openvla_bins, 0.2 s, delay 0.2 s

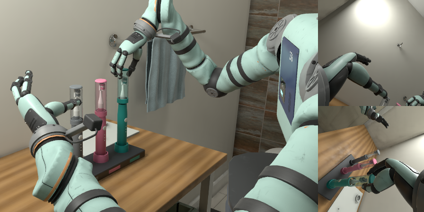R -95 -88 1032, -27 86 43, -64 18 -75, 24, tips 12 20 104, 18 56 105, 3 57 105. L -193 -29 689, 14 -45 88, 88 47 10, 81, tips 13 10 103, 18 -89 104, 3 -89 105. Camera 482, 5 -95 -30

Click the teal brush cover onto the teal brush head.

128 129 129 128 128 128 28 128 128 128 128 128 128 128 128 128 128 128 128 128 128 128 255 128 128 128 128 128 128 128 128 128
